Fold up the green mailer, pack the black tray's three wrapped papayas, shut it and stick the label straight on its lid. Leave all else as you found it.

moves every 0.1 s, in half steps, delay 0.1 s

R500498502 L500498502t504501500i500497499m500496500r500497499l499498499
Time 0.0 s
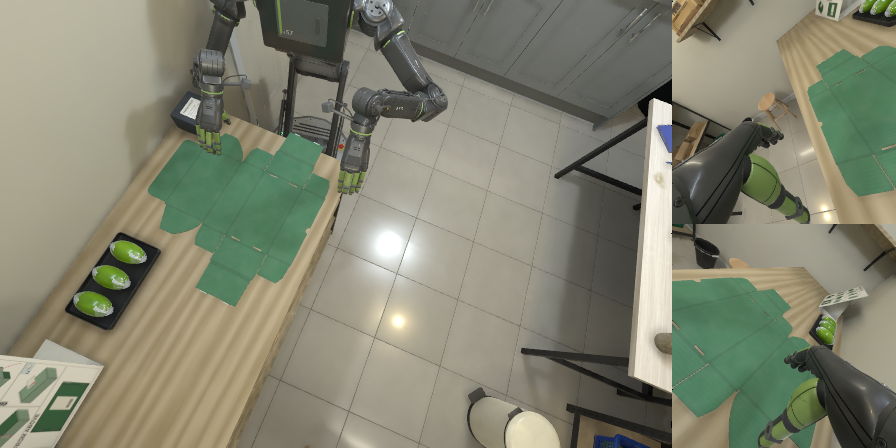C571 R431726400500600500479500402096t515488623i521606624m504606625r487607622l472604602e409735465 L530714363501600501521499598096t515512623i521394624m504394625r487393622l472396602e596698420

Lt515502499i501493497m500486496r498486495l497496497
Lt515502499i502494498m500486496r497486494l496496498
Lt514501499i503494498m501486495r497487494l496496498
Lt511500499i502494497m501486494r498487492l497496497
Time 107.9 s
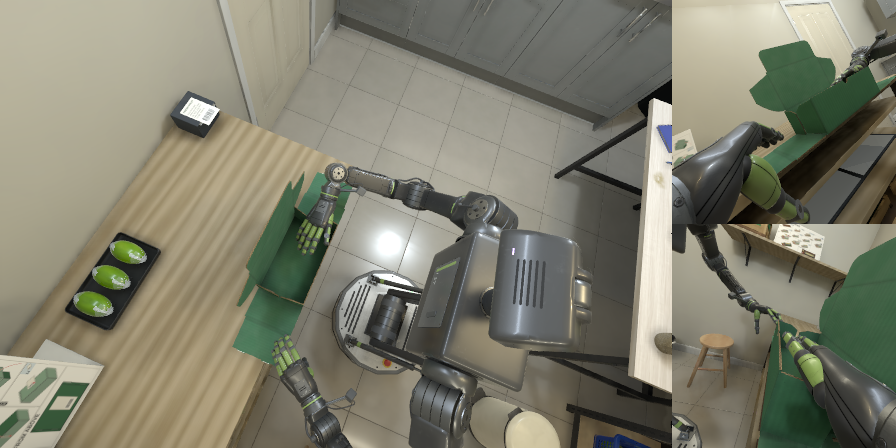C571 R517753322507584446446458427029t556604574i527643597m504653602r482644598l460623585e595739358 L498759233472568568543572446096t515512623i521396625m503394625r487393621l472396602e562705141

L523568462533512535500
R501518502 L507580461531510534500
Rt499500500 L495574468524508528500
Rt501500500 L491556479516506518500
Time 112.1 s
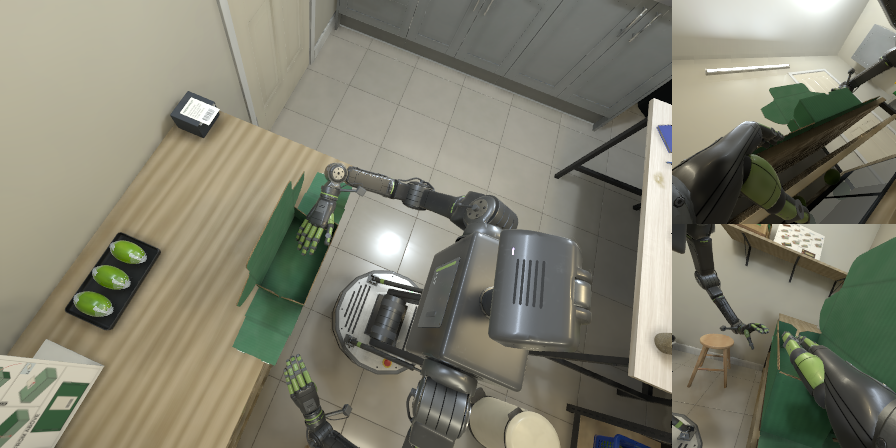C571 R517753322508584446446458427031t559602574i527643597m504653602r482644598l460623585e595739358 L499778224464537585515593466096t515512623i521396625m503394625r487393621l472396602e563729156

Rt498501500
Rt496502500
Rt495502500
Rt495502500
Rt496501500
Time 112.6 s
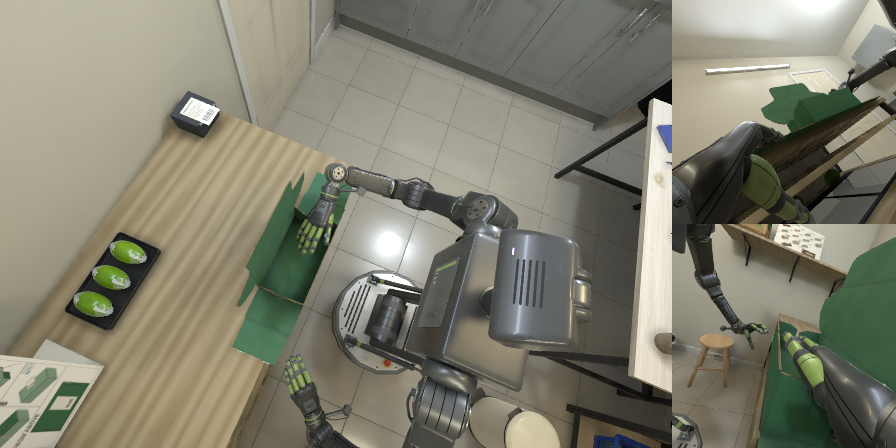C571 R517753322507584446446458427029t555604574i527643597m504653602r482644598l460623585e595739358 L499778224464537585515593466096t515512623i521396625m503394625r487393621l472396602e563729156

hold
hold
Rt499500501
Rt501500501
hold
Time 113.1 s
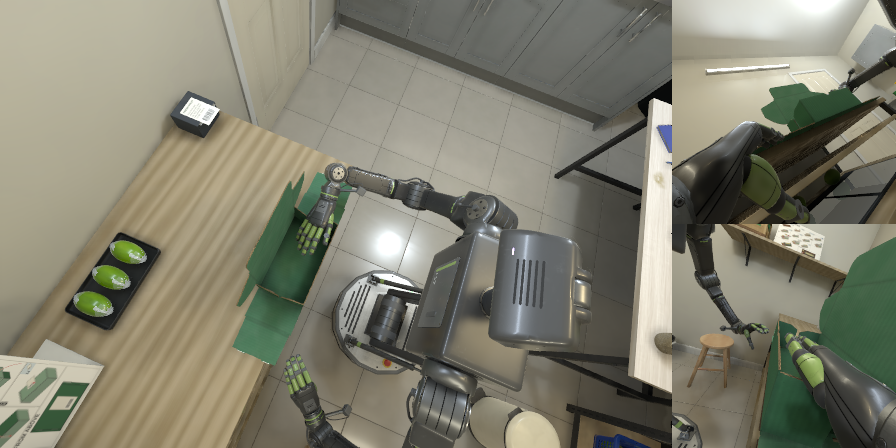C571 R517753322507584446446458427029t553605575i527643597m504653602r482644598l460623585e595739358 L499778224464537585515593466096t515512623i521396625m503394625r487393621l472396602e563729156

Rt501499500
Rt501500500
Rt495502500
Rt499501500
R499518504495500495500t496502500
R497518505496500499500t498501500
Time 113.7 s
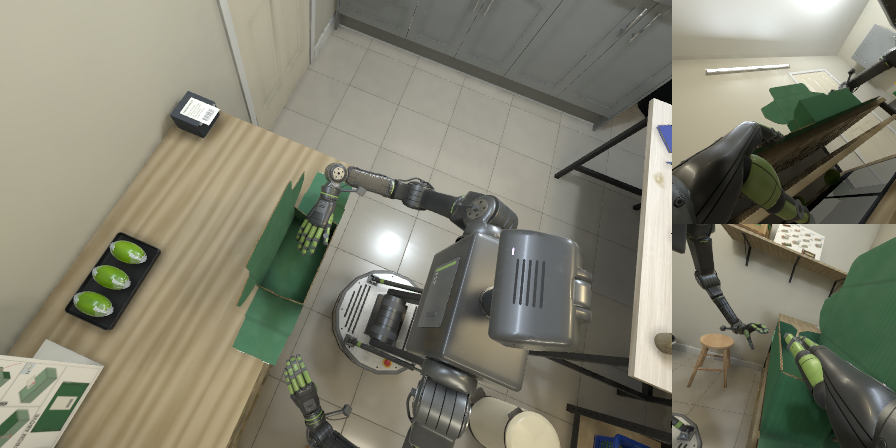C571 R516753322507584446446458427029t554605575i527643597m504653602r482644598l460623585e595739358 L499778224464537585515593466096t515512623i521396625m503394625r487393621l472396602e563729156

R497518505496500501500t499500500
R497518505498500501500t498501500
R497518505t503499499
Rt505498499
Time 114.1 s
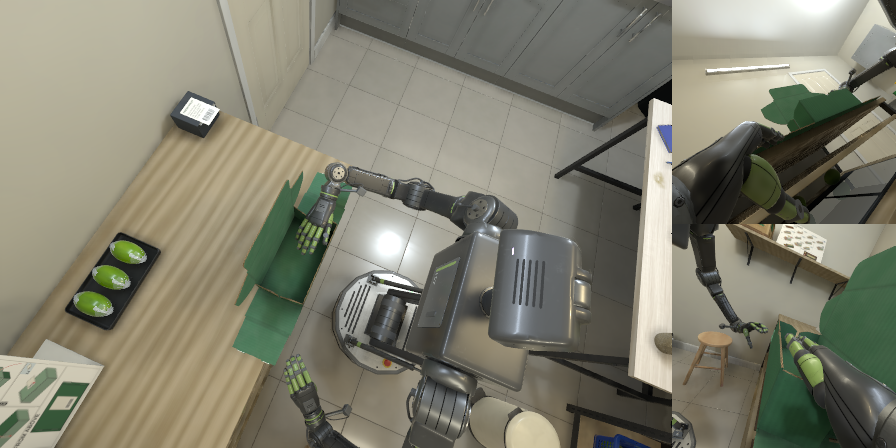C571 R515753323504585447448457426028t552605575i527643597m504653602r482644598l460623585e595739358 L499778224464537585515593466096t515512623i521396625m503394625r487393621l472396602e563729156

Rt505498499
Rt503499500
Rt505498500
hold
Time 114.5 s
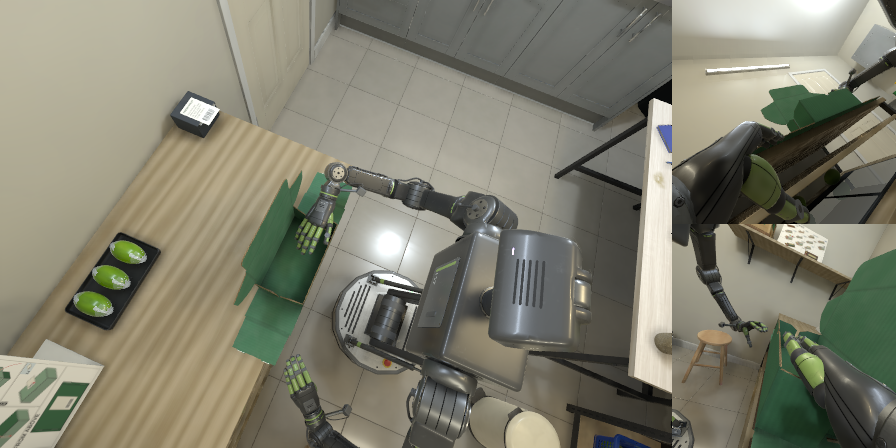C571 R515753323503585448448457426030t557603574i527643597m504653602r482644598l460623585e595739358 L499778224464537585515593466096t515512623i521396625m503394625r487393621l472396602e563729156

Rt501499500
Rt500500501
hold
Rt499500501
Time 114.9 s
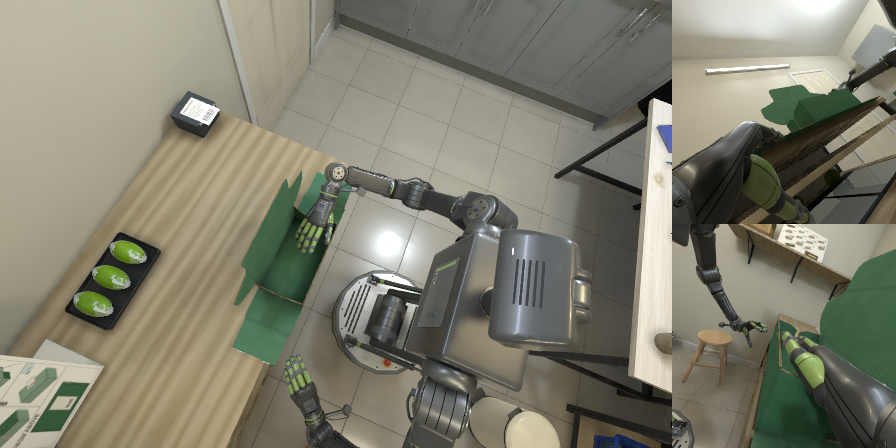C571 R515753323503585448448457426031t559602574i527643597m504653602r482644598l460623585e595739358 L499778224464537585515593466096t515512623i521396625m503394625r487393621l472396602e563729156

Rt496501500
Rt496502500
hold
Rt498501500
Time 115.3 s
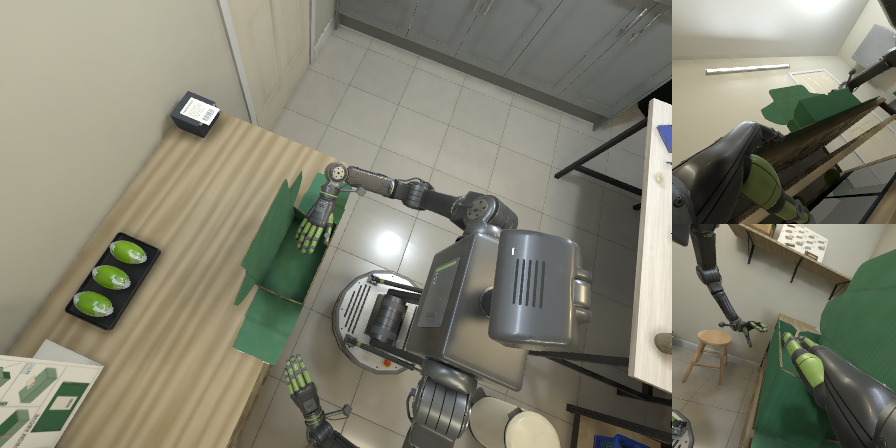C571 R515753323503585448448457426030t556604574i527643597m504653602r482644598l460623585e595739358 L499778224464537585515593466096t515512623i521396625m503394625r487393621l472396602e563729156

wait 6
Rt501500500
hold
hold
Rt501499500
hold
hold
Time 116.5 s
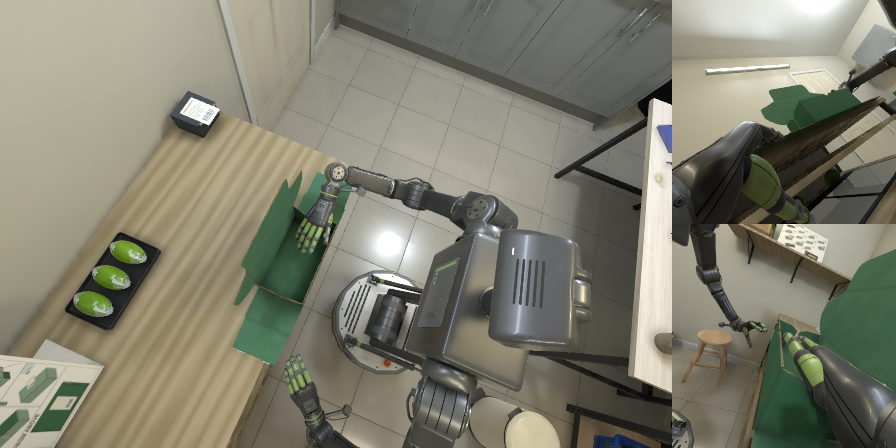C571 R515753323503585448448457426029t555604574i527643597m504653602r482644598l460623585e595739358 L499778224464537585515593466096t515512623i521396625m503394625r487393621l472396602e563729156

Rt499500500
R501516502t499500500
Rt500500501
Rt501500500
Rt500501500
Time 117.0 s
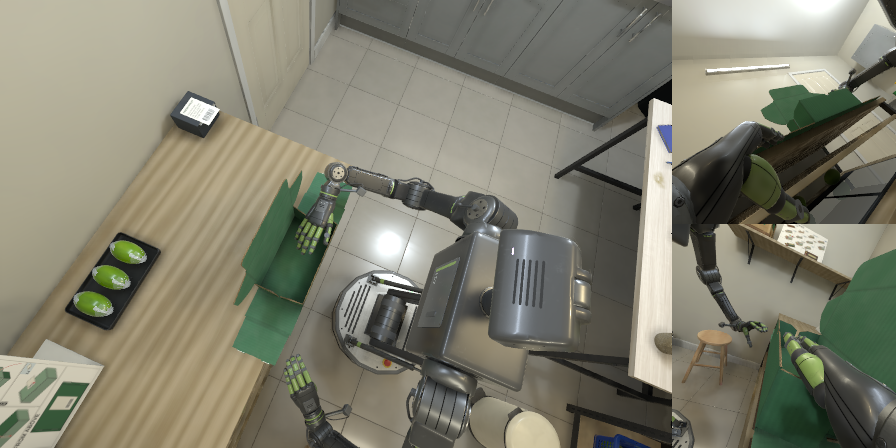C571 R515753323503585448448457426030t556604575i527643597m504653602r482644598l460623585e595739358 L499778224464537585515593466096t515512623i521396625m503394625r487393621l472396602e563729156

hold
hold
Rt498501500
Rt496501500
hold
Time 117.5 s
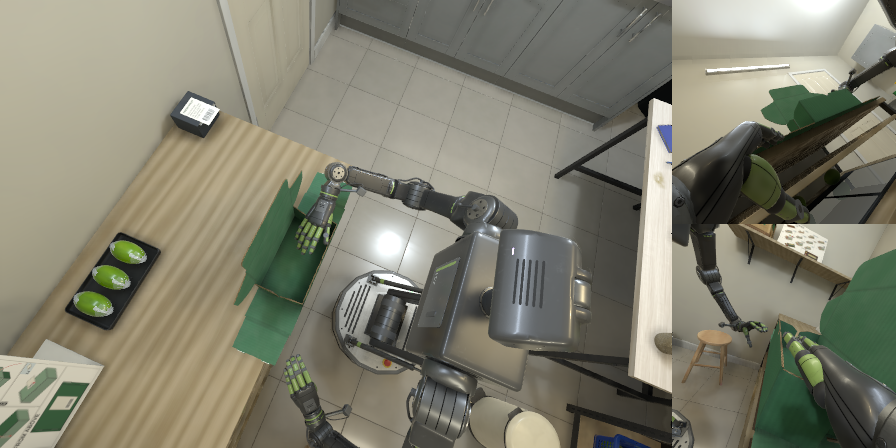C571 R515753323503585447448457426029t555604574i527643597m504653602r482644598l460623585e595739358 L499778224464537585515593466096t515512623i521396625m503394625r487393621l472396602e563729156

Rt500499500
Rt503499500
Rt502499500
hold
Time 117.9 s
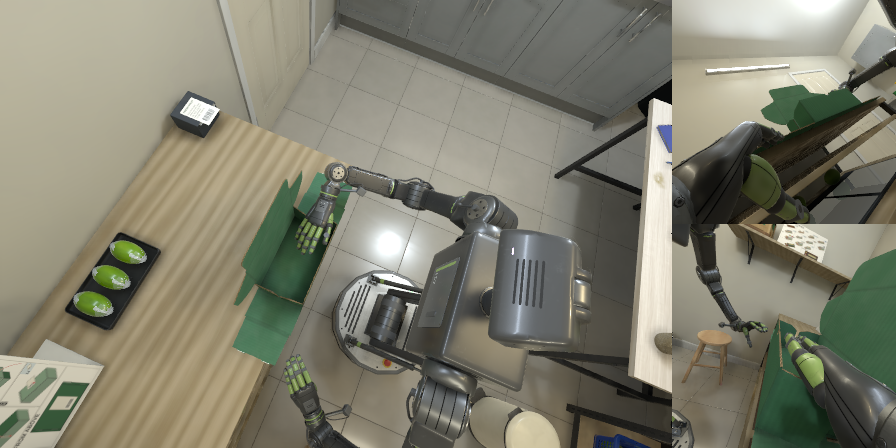C571 R515753323503585447448457426029t555604574i527643597m504653602r482644598l460623585e595739358 L499778224464537585515593466096t515512623i521396625m503394625r487393621l472396602e563729156

hold
Rt501500500
Rt502499501
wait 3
Rt500501500
L498500510500498500500
R499518504495500497500t499501499 L491504531503492503500
R497518503496500499500t500500499 L478510550509488504500
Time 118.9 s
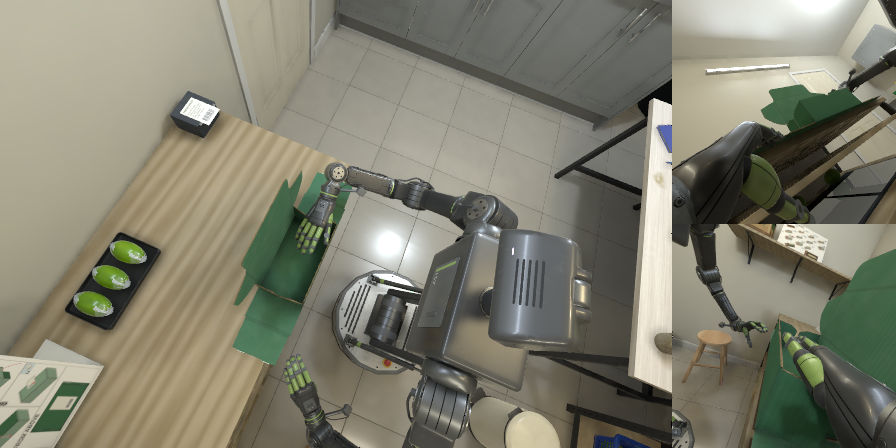C571 R515753323503585448448457426030t556604575i527643597m504653602r482644598l460623585e595739358 L499778225462537585515593466096t515512623i521396625m503394625r487393621l472396602e564730158

R497520505t500500499 L454520555513490505500
R497520505497500497500 L443518550515496508500
Rt499500500 L462494536
Rt501499501 L485464521500504500500
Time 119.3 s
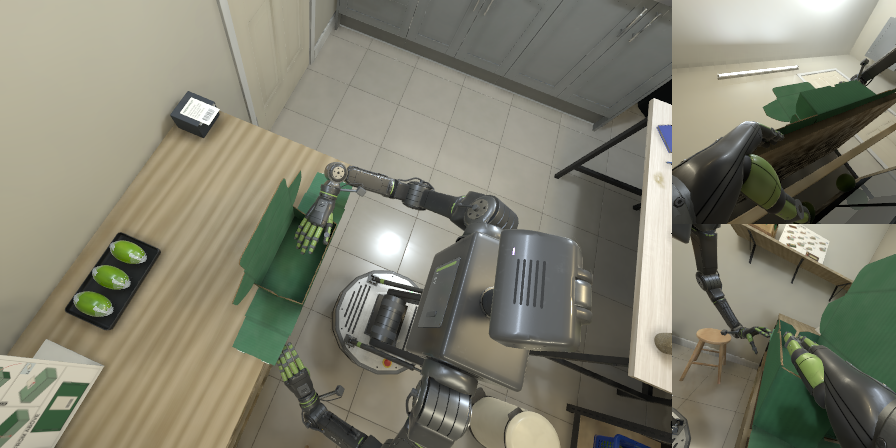C571 R514753324501586449450456426029t555604574i527643597m504653602r482644598l460623585e595738358 L490780236456526586512597476096t515512623i521396625m503394625r487393621l472396602e558739170

Rt502499501 L498428508496510499500
R501518502493500494500 L502402509494516499500m501499500
L503396521493522496500
Rt498501500 L502404533493528496500
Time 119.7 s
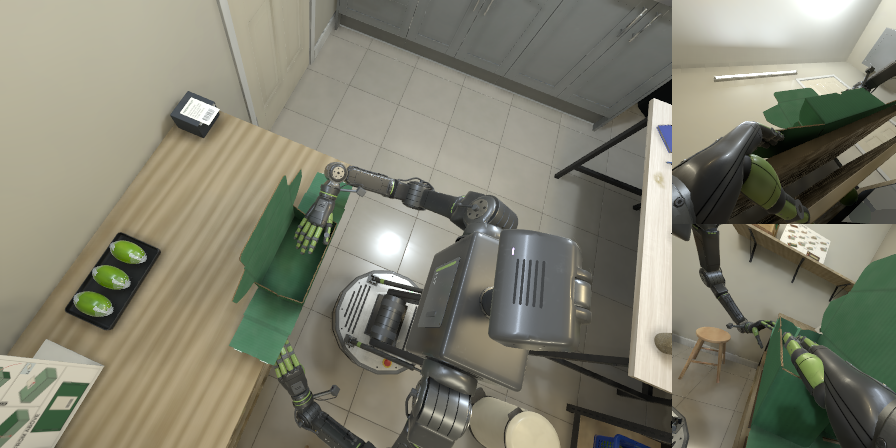C571 R514753324501586449450456425030t557603574i527643597m504653602r482644598l460623585e595738358 L489767237462529588511596473096t515512623i521396625m504395625r487393621l472396602e558732161

L496416540490534498500
R502520500t497501500 L489426545486540499500i501497499
L479438544478550499500i501496498
Rt499500500 L471448544474554498500
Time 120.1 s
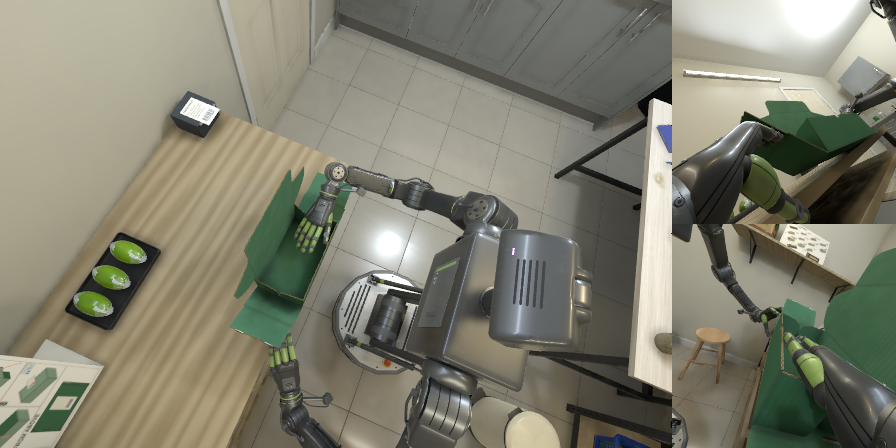C571 R514753324500586448450456426029t555604574i527643597m504653602r482644598l460623585e595739357 L490749245485536592505593464096t515512623i521397625m504394625r487393621l472396602e547720154

Rt499500501 L471450544473550500500i500495498
Rt498500501 L478446548477544503500
L486436550483536504500i500492497
Rt501499500 L494436552487526503500i500491497
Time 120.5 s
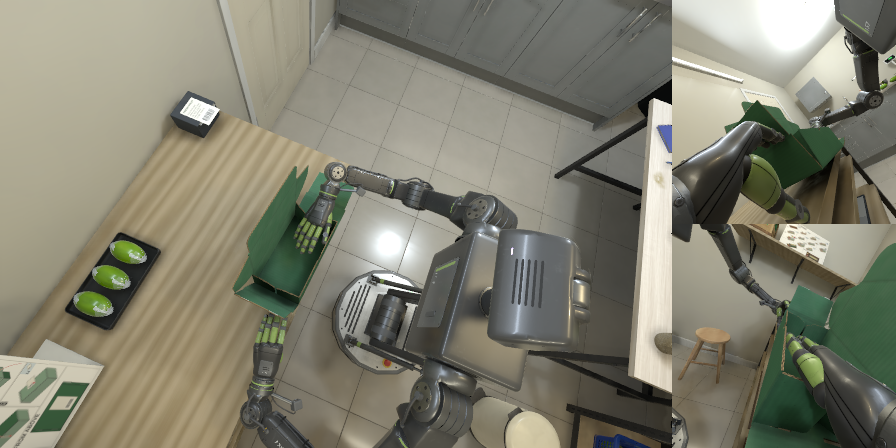C571 R514753324501586449450456426029t553605574i527643597m504653602r482644598l460623585e595738358 L485739254519553583488585448096t515512623i521398626m504394625r487393621l472396602e527714161

Rt502499500 L505454557491516502500
L514480561493508502500i500494498
Rt502499500 L521500567493502502500i500501500m499500500
L522516569491498504500i500504502
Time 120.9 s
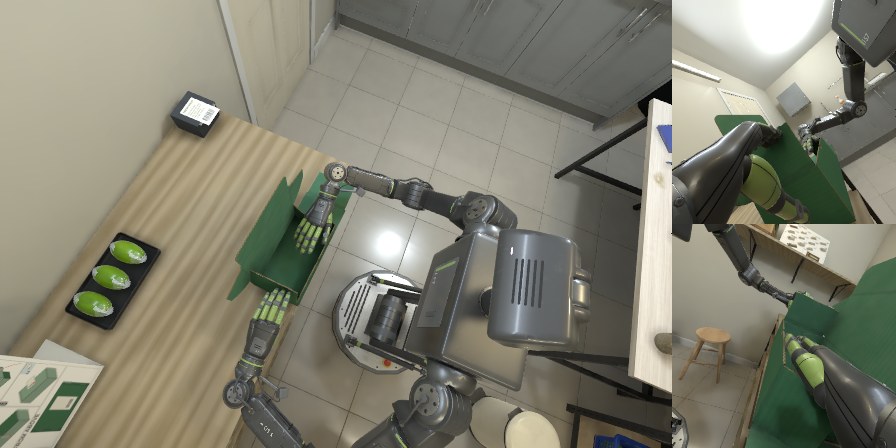C571 R514753324501586449450456426029t553604575i527643597m504653602r482644598l460623585e595739357 L486730265529560575479580444096t515512623i521389622m505394625r487393621l472396602e518712168

R503518503t501500500 L518530560484498506500i500503501m499499500
L513540548477500509500
Rt500501500 L507546532468500513500
Rt498501500 L503542521468498513500
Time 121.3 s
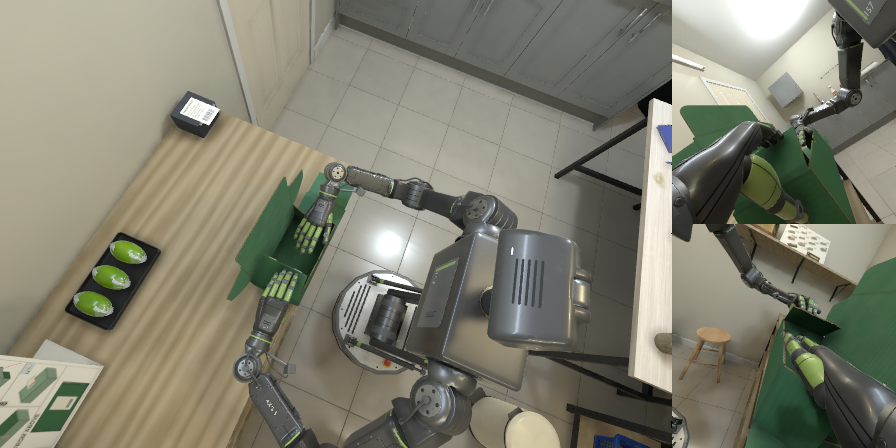C571 R514753324501586449450456425030t555604574i527643597m504653602r482644598l460623585e594738358 L490738278526571566474570434096t515512623i521394624m504393625r487393621l472396602e514712175

Rt496501499 L500524510480498507500
Rt497501499
Rt498500500 L500500500498500501500i499501501m500501501
Rt498501500
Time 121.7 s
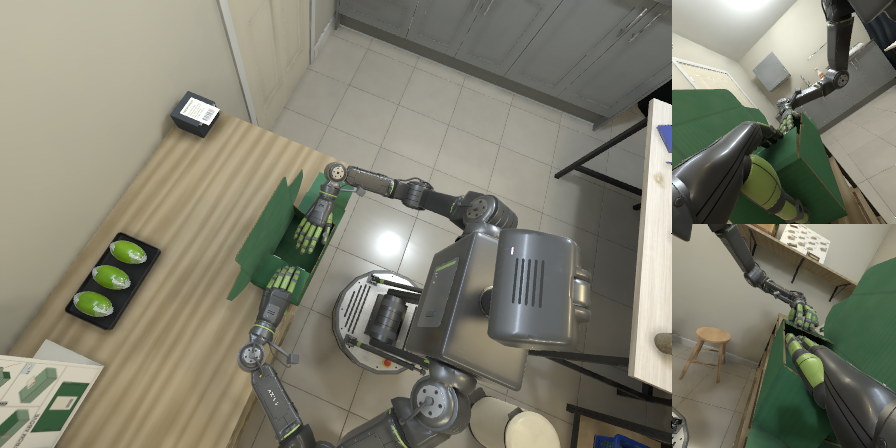C571 R514753324501586449450456425028t551605574i527643597m504653602r482644598l460623585e595738358 L490743279522580556472560426096t515512623i521393624m504393625r487393621l472396602e512710175

L500500502
Rt498501500 Li500501500
Lm500502500
hold
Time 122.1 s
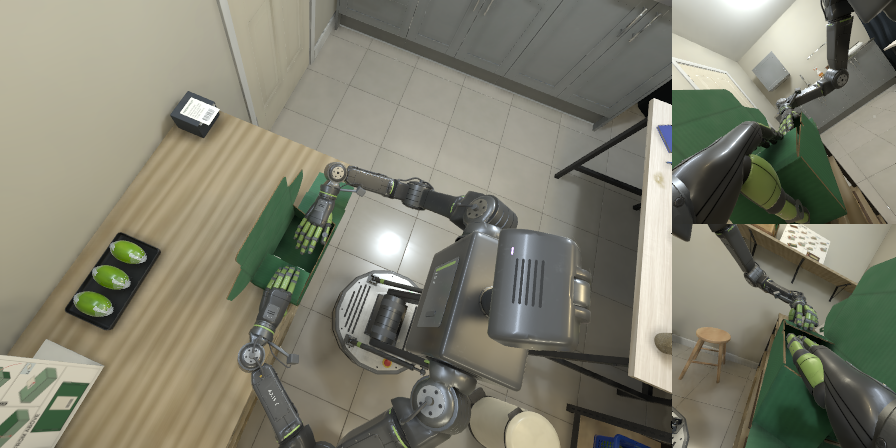C571 R514753324501586449450456425027t549606574i527643597m504653602r482644598l460623585e595738358 L490742279521580556471560426096t515512623i521396625m504393626r487393621l472396602e512710175

Rt500500501
Li500498499m501500500
Rt502498501 Lm500499500
Rt499499500 Li500497499
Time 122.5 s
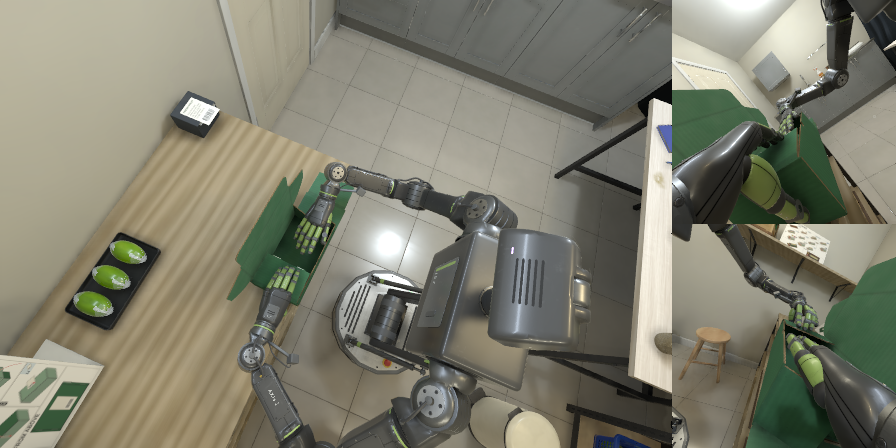C571 R514753324501586449450456426028t551606575i527643597m504653602r482644598l460623585e595739358 L490742279521580556471560425096t515512623i521397625m504394626r487393621l472396602e512710175

Rt501499500
Rt503499500 Li500497499
Li500498499
Rt501500500 Lm500501500
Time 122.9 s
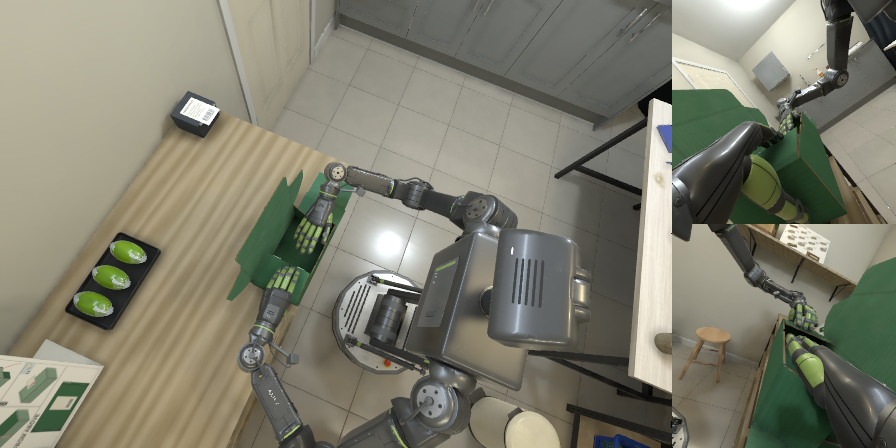C571 R514753324501586449450456425029t552604575i527643597m504653602r482644598l460623585e595738358 L490743279521580556471560425096t515512623i521394624m504393625r487393621l472396602e512710175

hold
Rt499501500
Lm500501500
Rt498500499 Li501497499
Rt498500499
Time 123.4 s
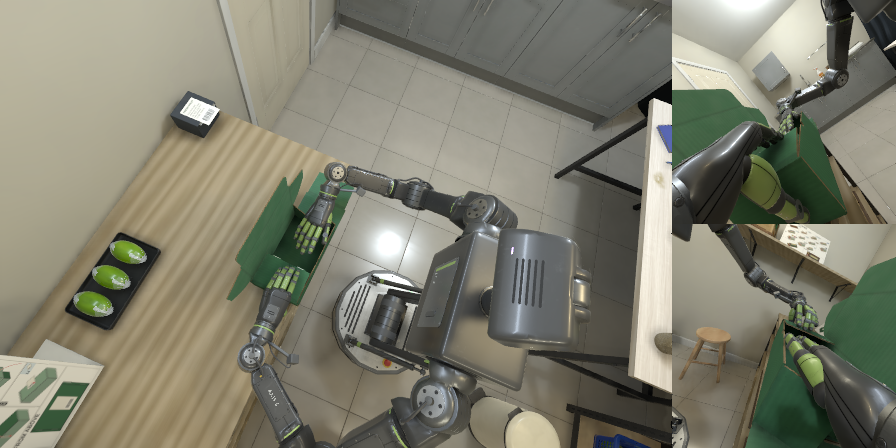C571 R514753324501586449450456425029t553605575i527643597m504653602r482644598l460623585e595738358 L490743279521580556471560425096t515512623i521395624m504393625r487393621l472396602e512710175

Rt500500499 Lm500501500
hold
Rt502500500 Li500501500
Rt500500501 Lm500502500
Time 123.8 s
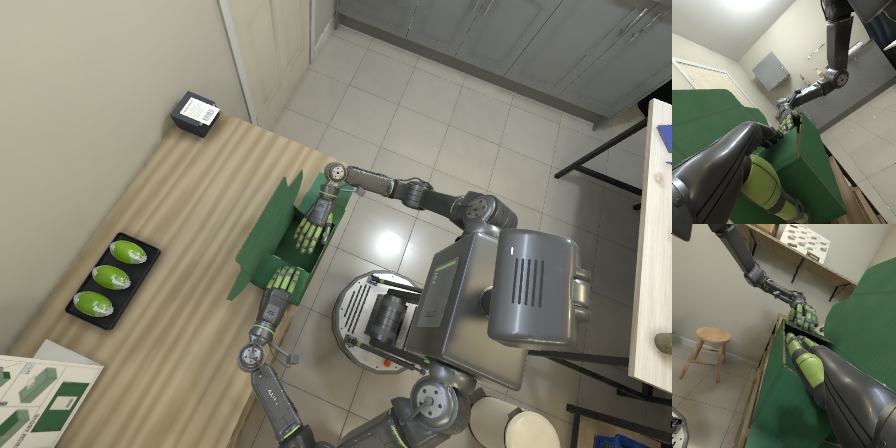C571 R514753324501586449450456425028t552605574i527643597m504653602r482644598l460623585e595738358 L490743279521580556471560425096t515512623i522393624m504393625r487393621l472396602e512710175

Rt499500501
hold
Rt498500500 Li499498499m500500501
Lm500499500
Rt500499500 Li499497499
Rt501500500 Li500497499
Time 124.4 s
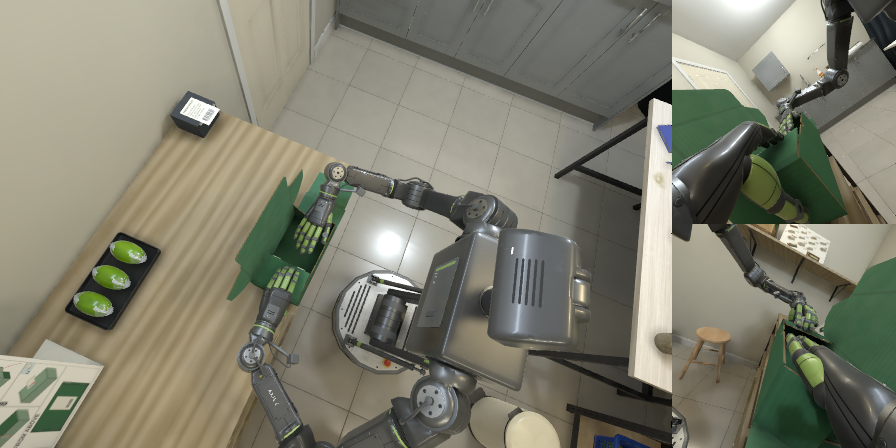C571 R514753324501586449450456425028t550605574i527643597m504653602r482644598l460623585e595738358 L490743279521580556471560425096t515512623i521396625m504394625r487393621l472396602e512710175

Li500497499
Rt501500500
hold
Li500501500
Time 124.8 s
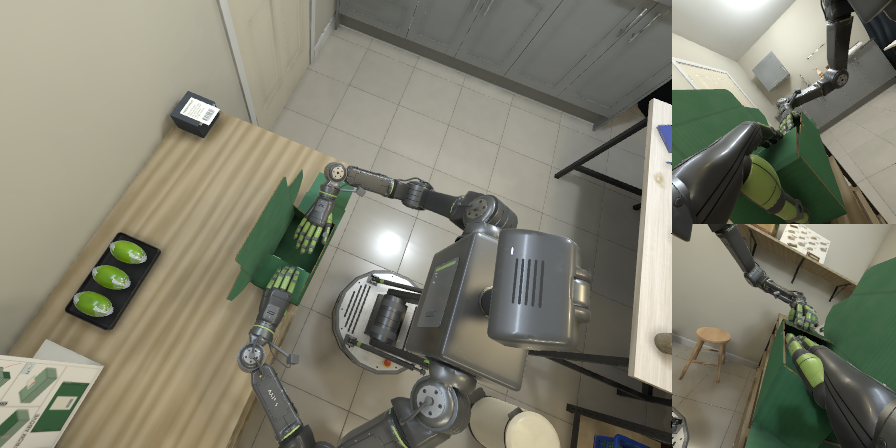C571 R514753324501586449450456425028t551605574i527643597m504653602r482644598l460623585e595738358 L490743279521580556471560425096t515512623i521393624m504393625r487393621l472396602e512710175

Rt499500500 Lm500502501
hold
Li500501501
hold
hold
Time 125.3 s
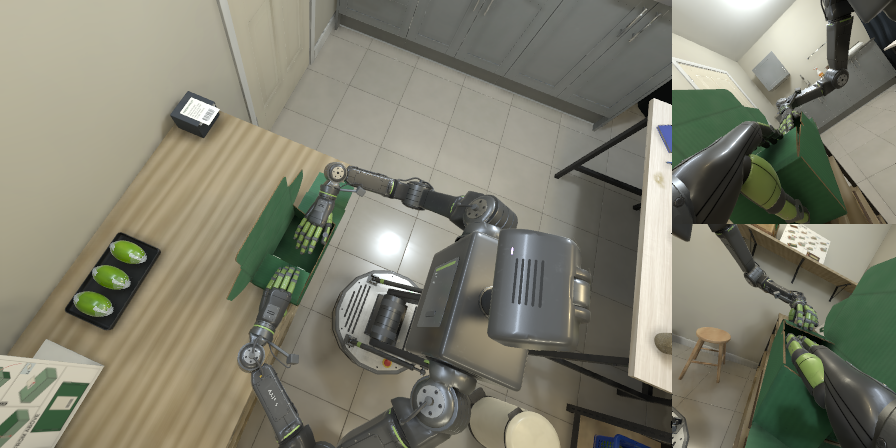C571 R514753324501586449450456425028t550605574i527643597m504653602r482644598l460623585e595738358 L490743279521580556471560426096t515512623i521394624m504393625r487393621l472396602e512710175

hold
Rt501500501
hold
hold
Li501500500m500502500
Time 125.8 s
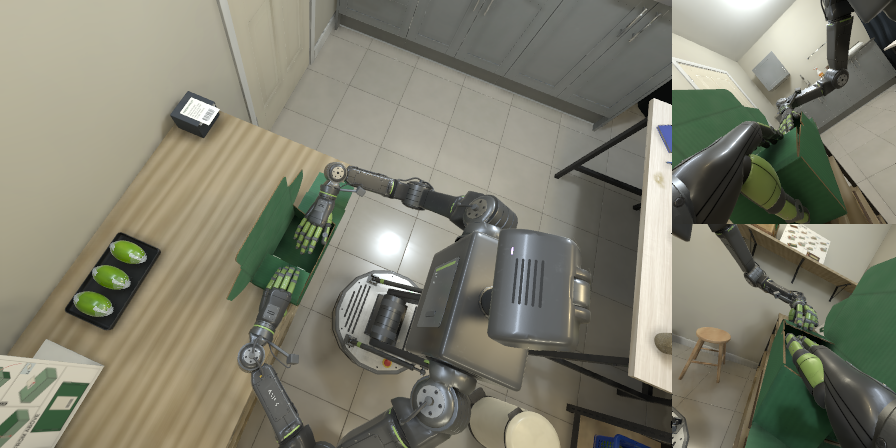C571 R514753324501586449450456425028t552605575i527643597m504653602r482644598l460623585e595738358 L490743279521580556471560426096t515512623i521394624m504393625r487393621l472396602e512710175

Rt500499500
hold
Rt501499500
Rt499501500
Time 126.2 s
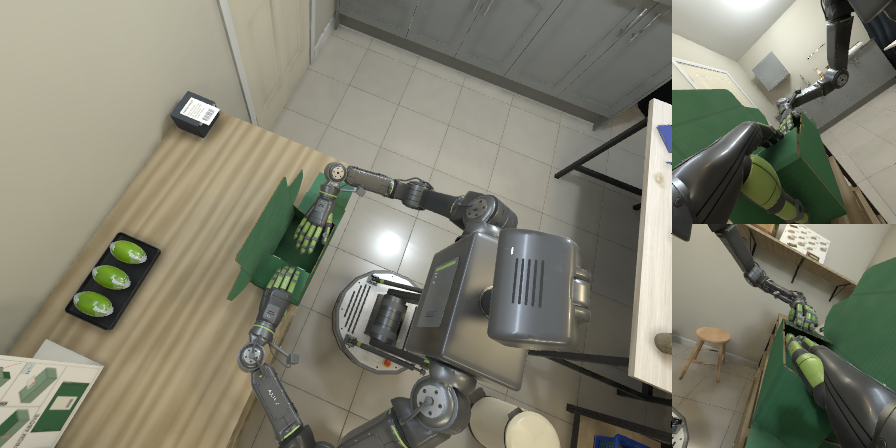C571 R514753324501586449450456425029t552604575i527643597m504653602r482644598l460623585e595738358 L490743279521580556471560425096t515512623i522394624m504394625r487393621l472396602e512710175

Rt499501500
Rt497502499
Rt499500499
Rt500500499 Li499500500
hold
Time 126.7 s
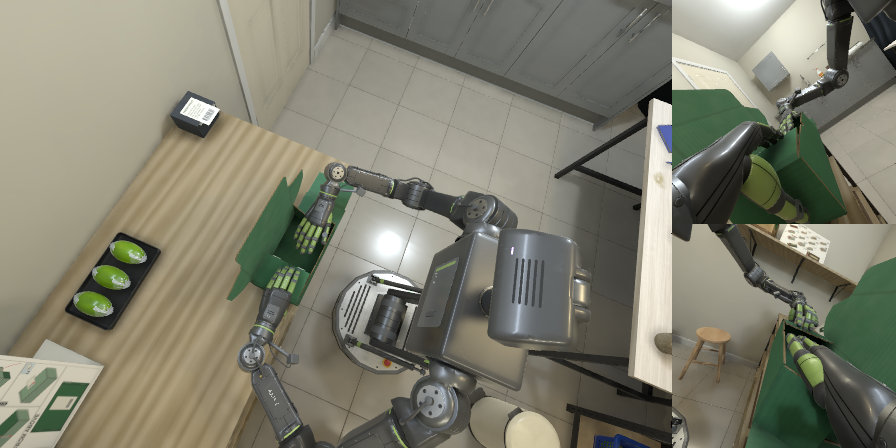C571 R514753324501586449450456425028t550606574i527643597m504653602r482644598l460623585e595738358 L490743279521580556471560425096t515512623i522394624m504394625r487393621l472396602e512710175

Rt501500500
Rt500500501
Lm500501501
Rt500499501
Rt499500500
Rt499500500
Rt498501500
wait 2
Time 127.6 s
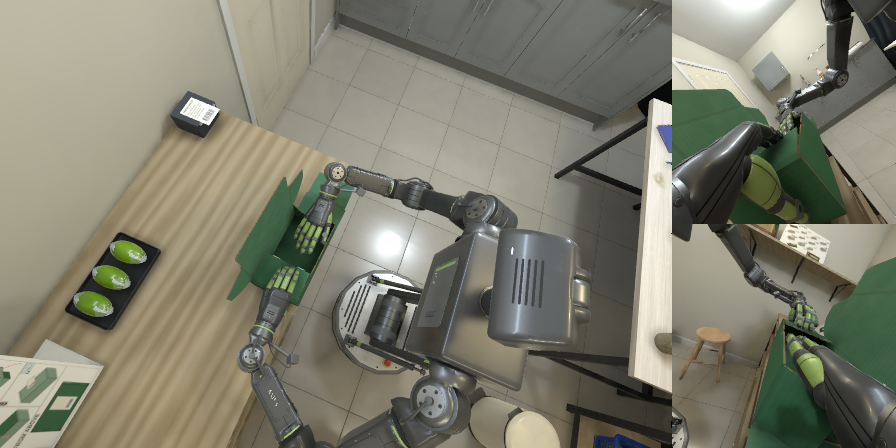C571 R514753324501586449450456425028t549606574i527643597m504653602r482644598l460623585e595738358 L490743279521580556471560425096t515512623i521394624m504393626r487393621l472396602e512710175

Rt500499500 Lm500502500
Rt501499500
hold
Rt501500500
Rt499501500 Lm500501500
